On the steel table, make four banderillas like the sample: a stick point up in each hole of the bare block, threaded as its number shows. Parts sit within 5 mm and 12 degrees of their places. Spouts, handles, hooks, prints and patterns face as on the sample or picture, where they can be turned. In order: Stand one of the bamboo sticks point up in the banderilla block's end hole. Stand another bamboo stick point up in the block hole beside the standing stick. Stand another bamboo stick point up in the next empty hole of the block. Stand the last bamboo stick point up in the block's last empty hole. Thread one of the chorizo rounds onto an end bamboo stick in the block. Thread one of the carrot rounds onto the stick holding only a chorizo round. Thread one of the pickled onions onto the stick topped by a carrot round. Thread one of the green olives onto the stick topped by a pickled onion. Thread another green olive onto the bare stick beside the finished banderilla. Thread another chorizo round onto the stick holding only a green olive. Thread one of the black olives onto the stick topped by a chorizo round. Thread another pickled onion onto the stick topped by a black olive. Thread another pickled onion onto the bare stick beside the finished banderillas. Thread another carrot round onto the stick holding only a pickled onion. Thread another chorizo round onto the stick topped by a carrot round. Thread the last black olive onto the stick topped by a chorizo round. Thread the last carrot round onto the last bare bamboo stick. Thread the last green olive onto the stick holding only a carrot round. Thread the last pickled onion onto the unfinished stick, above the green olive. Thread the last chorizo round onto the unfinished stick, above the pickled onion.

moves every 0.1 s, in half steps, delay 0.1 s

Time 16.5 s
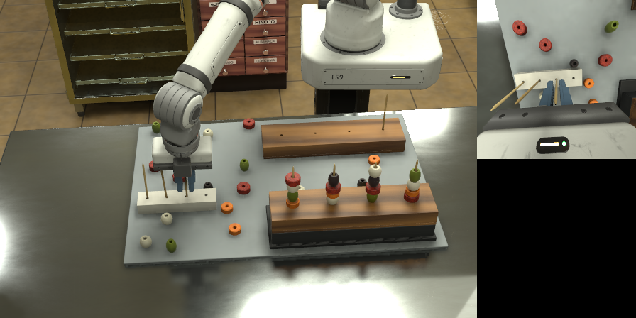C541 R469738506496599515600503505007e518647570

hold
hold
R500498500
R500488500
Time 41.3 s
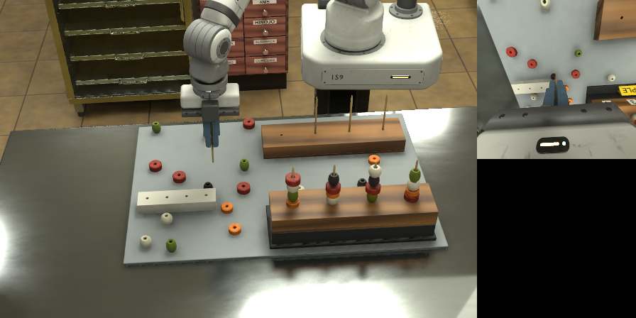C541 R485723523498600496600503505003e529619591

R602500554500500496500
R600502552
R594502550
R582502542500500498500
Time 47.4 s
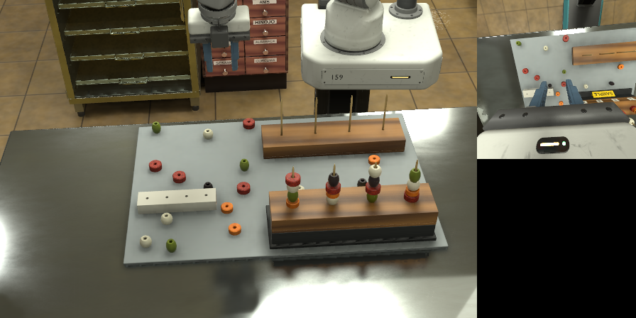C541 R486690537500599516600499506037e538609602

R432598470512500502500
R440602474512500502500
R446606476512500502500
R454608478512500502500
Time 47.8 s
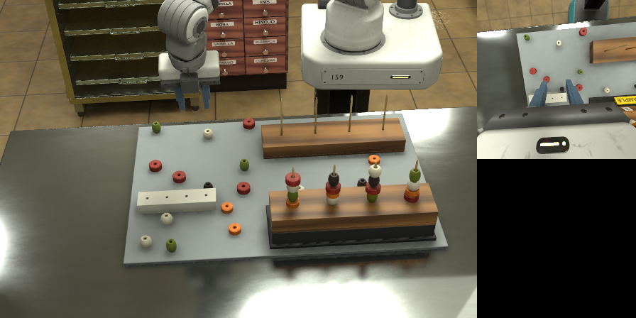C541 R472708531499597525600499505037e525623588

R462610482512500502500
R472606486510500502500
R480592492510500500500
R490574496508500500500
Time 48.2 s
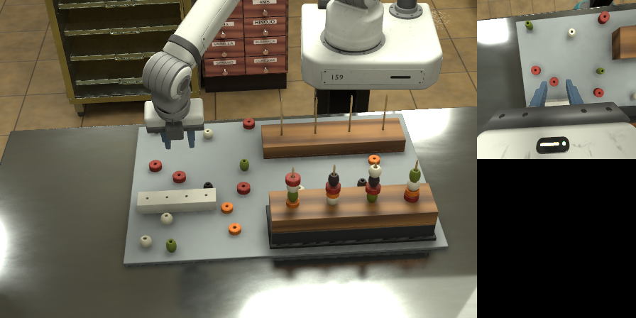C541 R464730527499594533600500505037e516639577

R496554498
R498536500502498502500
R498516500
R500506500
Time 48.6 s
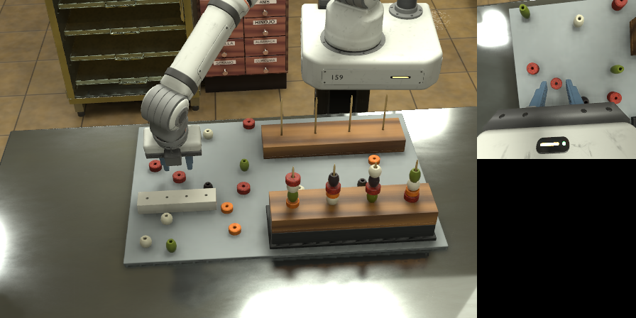C541 R463742526498593537600500505037e513648573

hold
hold
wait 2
R500504500
R500512502
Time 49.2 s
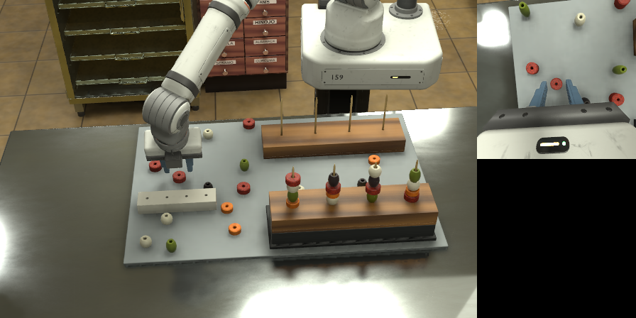C541 R463743526498593537600500506037e513648572

R500520502
R500522502500502500500
R500520500
R500518500
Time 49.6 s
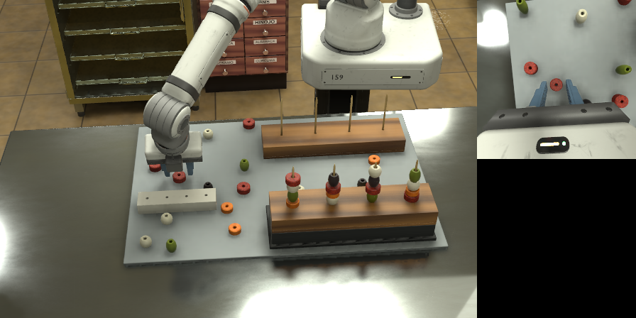C541 R463746527498593537600500505037e513649572

R500512500
R500508500
hold
hold
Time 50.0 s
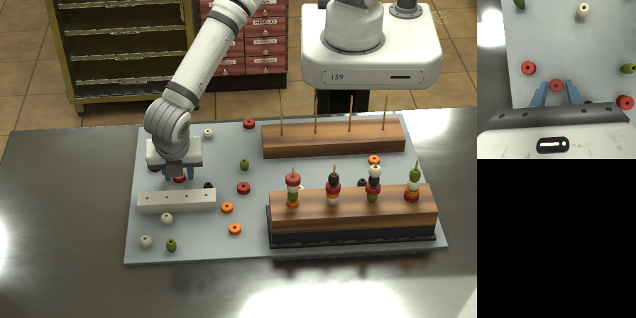C541 R463749527498593537600500505037e512651571

R500498500500500500480
hold
hold
hold
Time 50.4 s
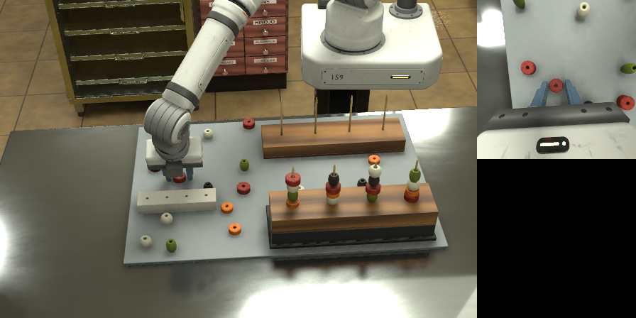C541 R463749527498593537600500505029e512651571

hold
hold
hold
R502490502
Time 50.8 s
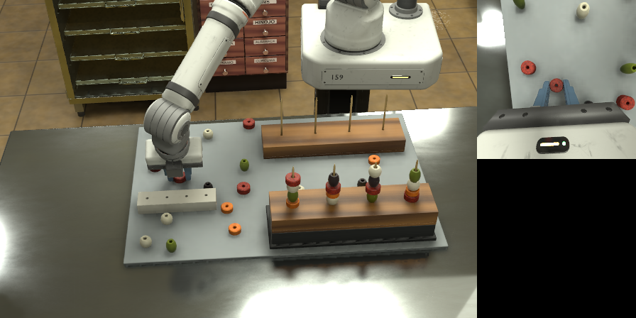C541 R463749526498593537600500505026e512651571

R508480502
R526472506500498500500
R548470510
R572466514500496500500
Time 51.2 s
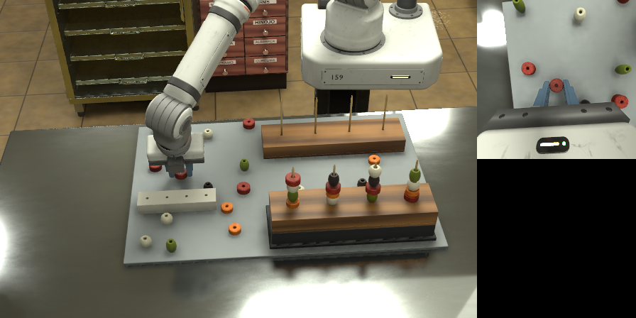C541 R465746527498593537600500505026e514648572

R590462518500496500500
R600462520500496500500
R604464520502496500500
R604466520502496498500
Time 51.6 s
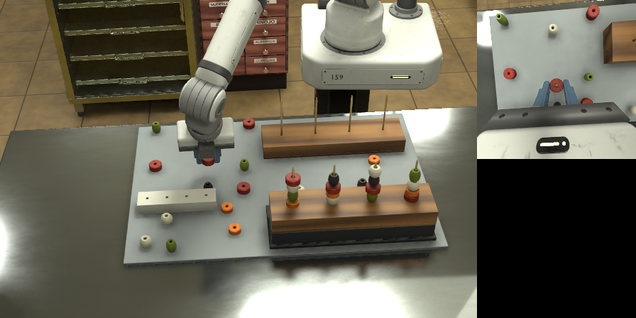C541 R481739530496593537600501508026e524635576

R604466518500494498500
R604466520
R606468520500496500500
R606468520502496500500
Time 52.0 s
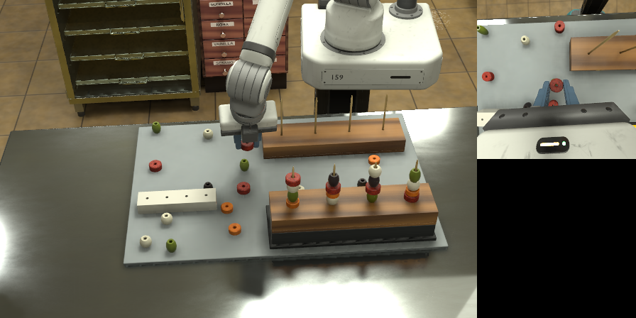C541 R502732534495593537599500512026e536623581

R606468520502494500500
R604468520500494498500
R604470520500496498500
R604470520500496498500
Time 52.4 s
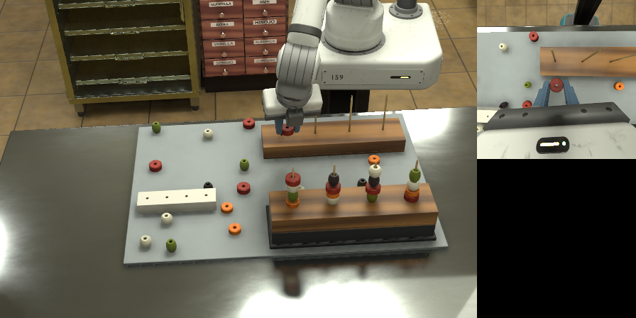C541 R523726538494593537599501515026e548615587

R606470520
R606470520500496500500
R606470520500496500500
R602472518500494498500
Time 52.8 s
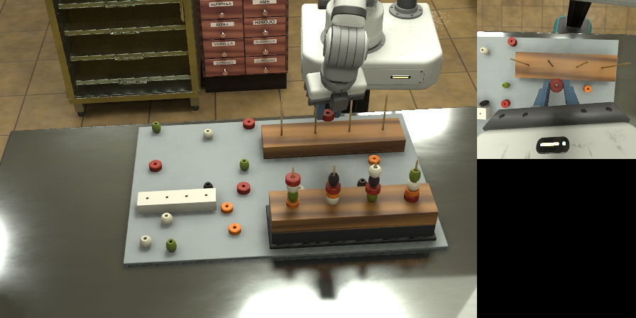C541 R544720542493593536598501518026e559609594

R598474518502496498500
R582478516502496498500
R568482512
R546486508500498500500
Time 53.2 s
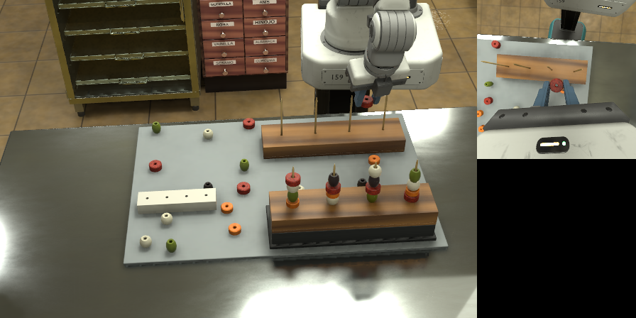C541 R563715546492593537598500521026e566606599

R530490506
R516496504
R506498502500500498500
hold
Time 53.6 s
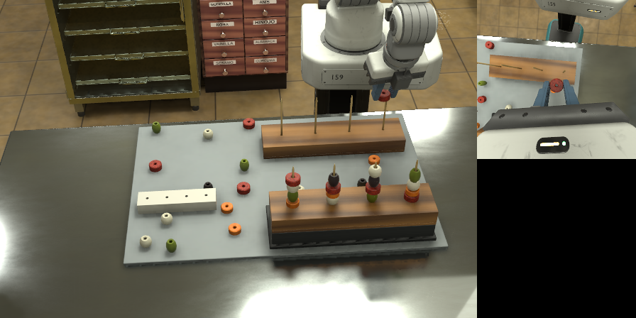C541 R570713547491593536597501522026e569605601

hold
R500500500
hold
hold
R504502510
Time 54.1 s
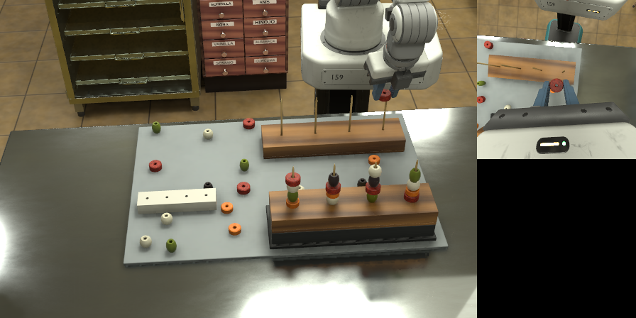C541 R571713547492593536597500522026e569605601

R508504520
R512506532
R514506538
R512508532
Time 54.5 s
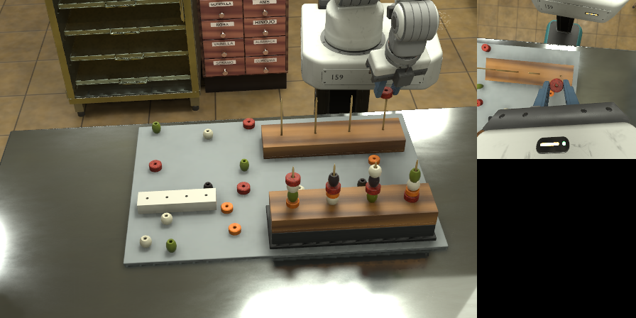C541 R572714552492593536597500522026e569604603

R508510522
R504512510
R500514504
R500516500
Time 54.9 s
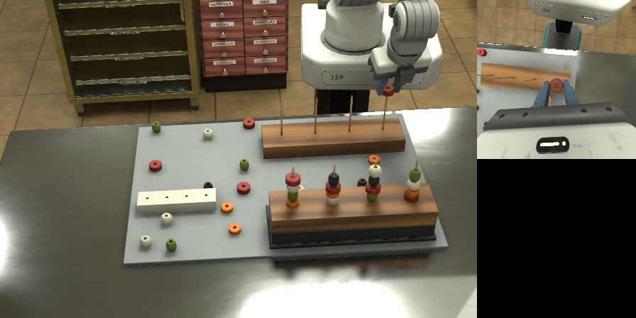C541 R574716555492593536597500522026e570603606

R500518498
R500522500
R500530500
R500542500
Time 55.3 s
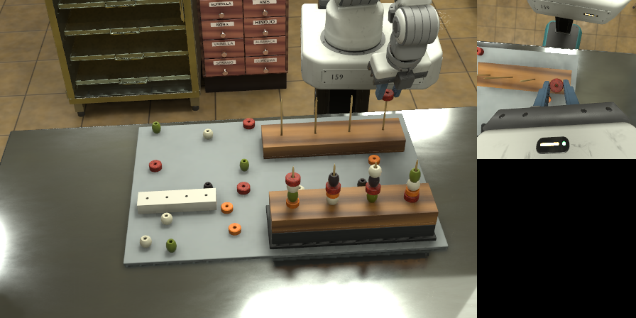C541 R574719555492593537597500522026e570604604

R500550500
R500558500
R500562500
R500564500
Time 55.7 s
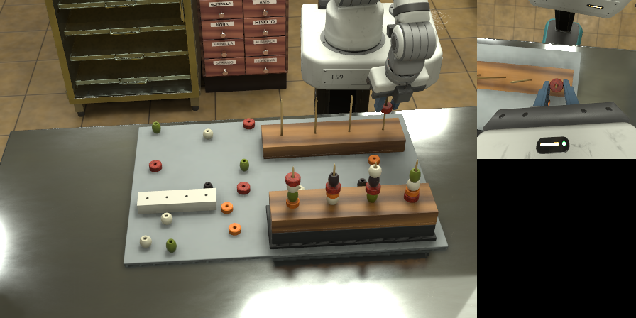C541 R574728555492593537597500522026e571607598

R500560500
R500550500
R500540500
R500528500
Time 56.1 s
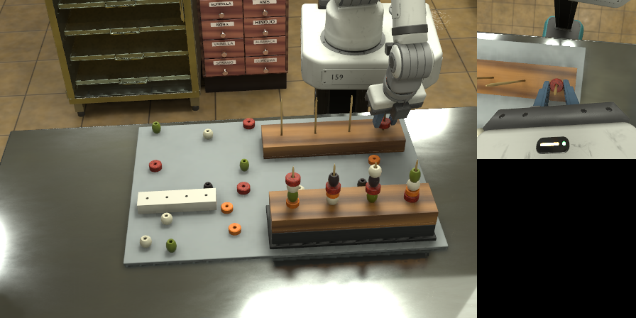C541 R574738555492593537597500522026e572611591

R500520500
hold
hold
hold
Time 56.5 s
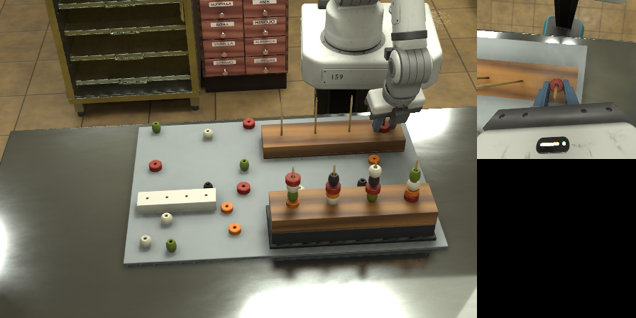C541 R574740555492593537597500522026e572612589

R500506498
R500502498500500500510
R500502498500500500509
hold
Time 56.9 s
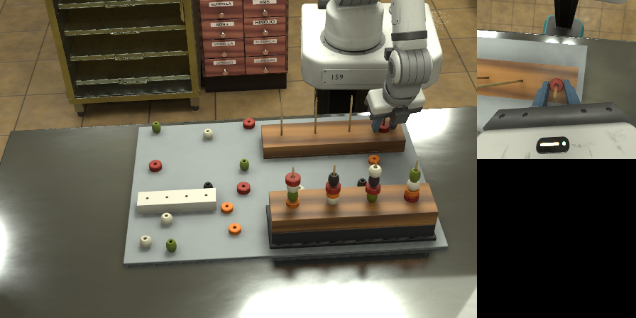C541 R574741555492593537597500522034e572612589

hold
R500498502
R500490500
R500478500
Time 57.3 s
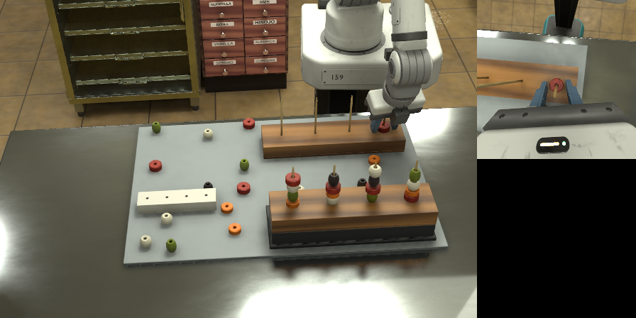C541 R574741555492593537597500522035e572612589

R498458500
R498442498
R496424490500504500500
R492420478500510500500
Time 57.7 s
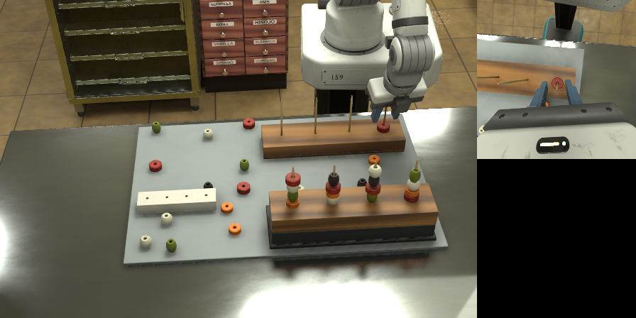C541 R574732555492593537597500522035e571609594

R484458456500512500500
R476510438500514500500
R476556434502514500500
R480574446500514500500
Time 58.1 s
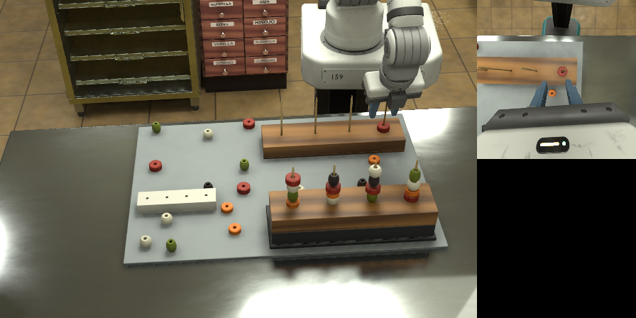C541 R570726545495593537599500514035e569608594

R486574464498512500500
R490564476498508500500
R494546486500506502500
R496530492500504502500
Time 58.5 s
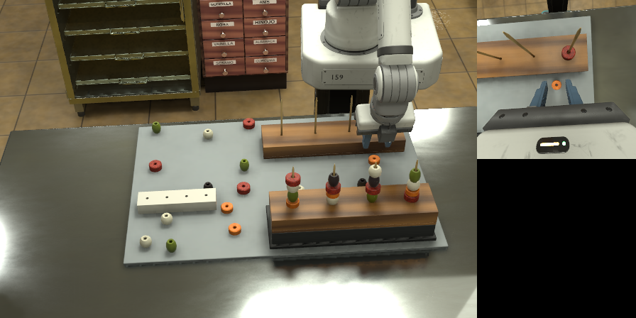C541 R567740538498593537600500506035e567617581

R500514498
R500506500
hold
hold
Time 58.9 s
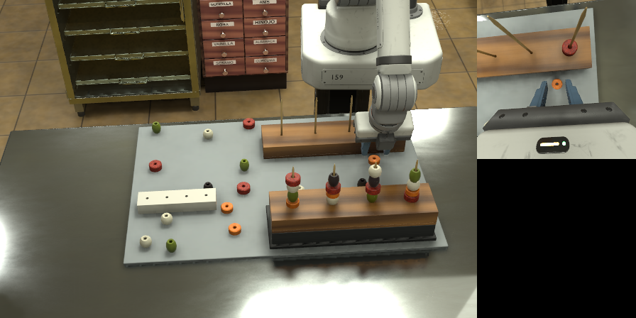C541 R567743538498593538600501505035e567620578

hold
R500504500
R500510500
R500518500500500498500
R500520500
R500520502
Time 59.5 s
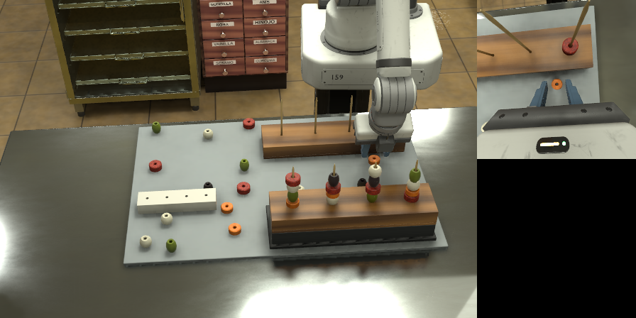C541 R567745538498593537600500505035e567621577

R502516502
R502512500
R500506500
hold
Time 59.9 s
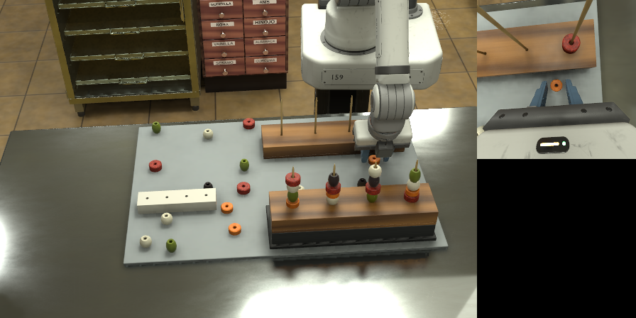C541 R567748538498593537600500505035e567622575

hold
R500500500500500500476
hold
hold
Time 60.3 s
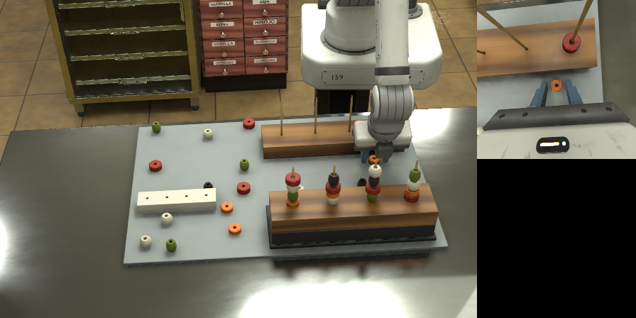C541 R567748538498593537600500505033e567622575

hold
hold
hold
R500498500
R500490500
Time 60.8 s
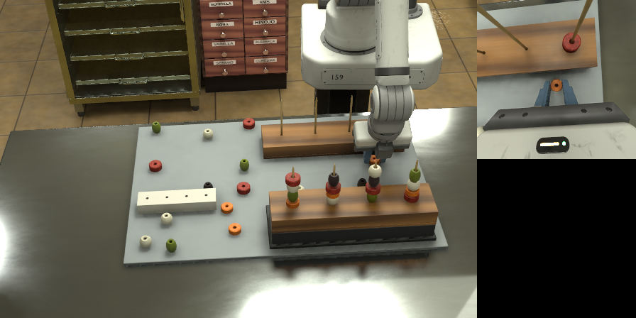C541 R567748538498593537600500505023e567622575

R500478502
R500460506
R502444512
R504424520
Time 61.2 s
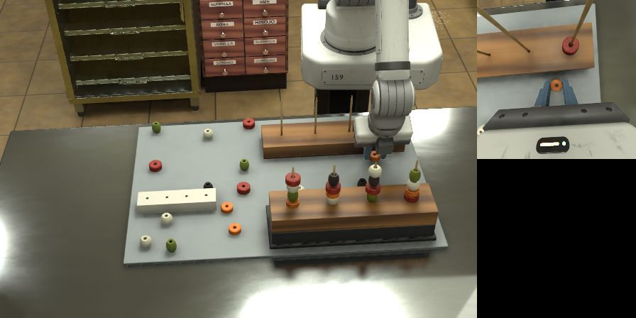C541 R567745538498593537600500505023e567620577

R504410528
R504404532
R504408532
R504420528
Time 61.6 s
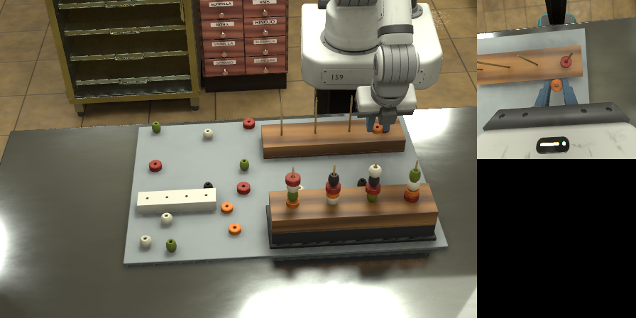C541 R568728543498593537600500505023e567611590

R504436522
R502456516
R500472510
R500484506
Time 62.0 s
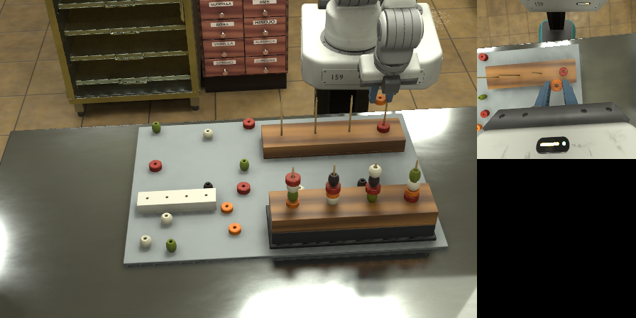C541 R569715548498593537600500505023e567605601

hold
hold
hold
hold
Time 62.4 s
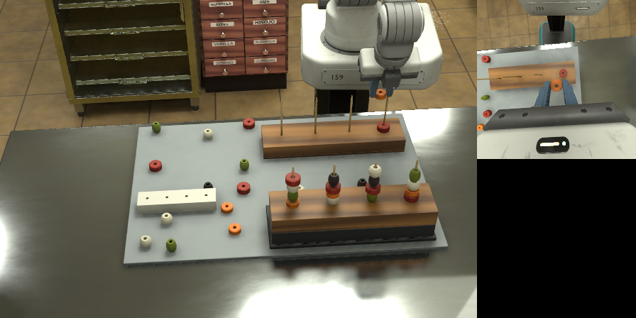C541 R569713548498593538600500505023e567605602

R506500508
R514502516
R522506526
R524508532
R520510528
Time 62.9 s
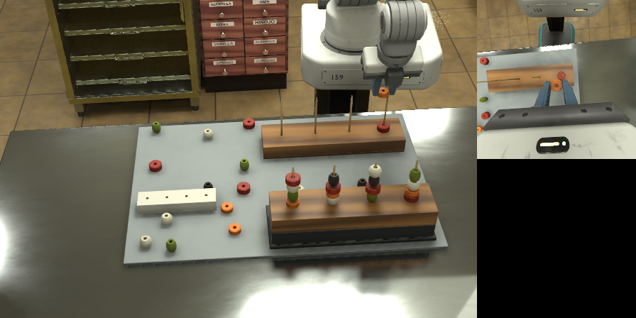C541 R571713551498593537600500505023e568604604

R514510518
R506512508
R502514502
R500516500
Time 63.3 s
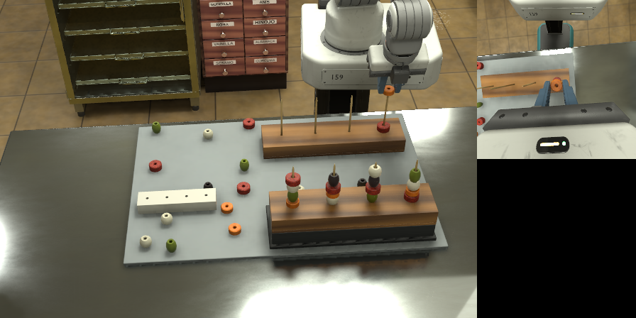C541 R574715555498593537600500505023e569603606

R500518500
R500522500
R500532500
R498542500
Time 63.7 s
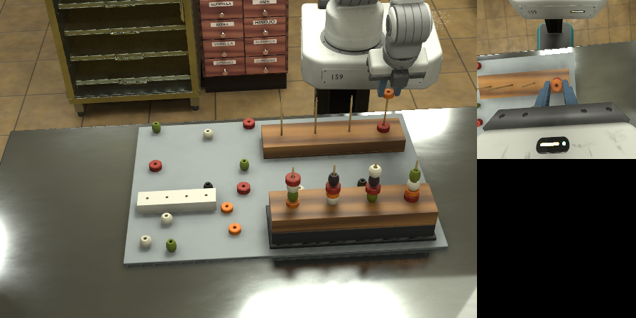C541 R574718555498593538600500505023e569604604

R498550502
R498558502
R498562502
R498562500
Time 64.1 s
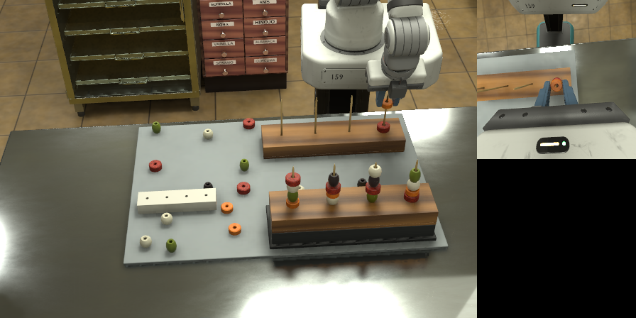C541 R574725555499593538600500505023e569606599

R500558500
R500550502
R500542502
R500532500
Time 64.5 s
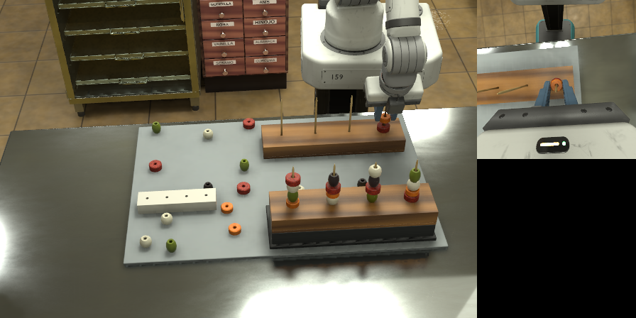C541 R574734555498593538600500505023e570609593

R500524500
hold
R500514500
hold
